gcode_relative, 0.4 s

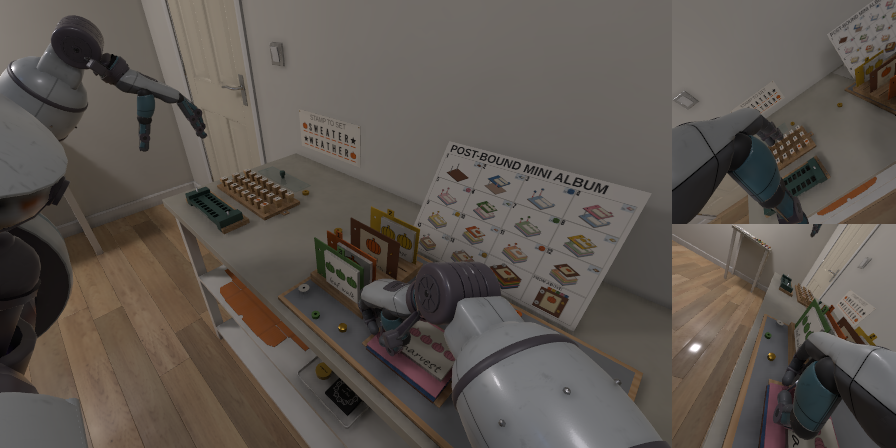R 599 -105 816, 0 4 -100, 21 98 4, 3, tips 24 40 134, 27 71 136, 9 56 79. L 490 527 1084, 0 0 -100, -100 0 0, 119, tips 21 14 152, 30 -130 154, 6 -130 154. Base. Camera 279 -374 1353, 53 65 -55, 76 -65 -3

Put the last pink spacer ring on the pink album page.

T1 G91 G1 X0.0 Y0.0 Z0.0 A0.0 B0.0 C0.0 S4.6
T1 M100 (thumb) -1.0 -11.0 5.0
T1 M100 (index) -2.0 10.0 5.0
